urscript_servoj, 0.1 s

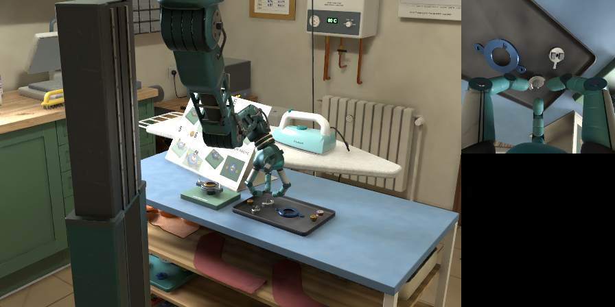R joints -81 30 59 -39 -102 -76, 217 424 42, 0 -1 -100, -89 46 0, 35, tips 0 -26 136, 22 13 137, -22 13 137. Torso joints 812. Base. Camera 307 -1081 691, -13 94 -32, 99 14 1
servoj([-1.4085, 0.5290, 1.0371, -0.6720, -1.7726, -1.3265])
rq_move(195)
set_thumb([0.000, -0.026, 0.136])
set_index([0.022, 0.013, 0.137])
set_middle([-0.022, 0.013, 0.137])
set_torso([0.812])
set_base([0.000, 0.000, 0.0000])

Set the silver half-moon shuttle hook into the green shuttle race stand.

servoj([-1.4087, 0.5324, 1.0178, -0.6701, -1.7602, -1.3168])
rq_move(194)
set_thumb([0.000, -0.027, 0.137])
set_base([0.000, 0.000, 0.0003])
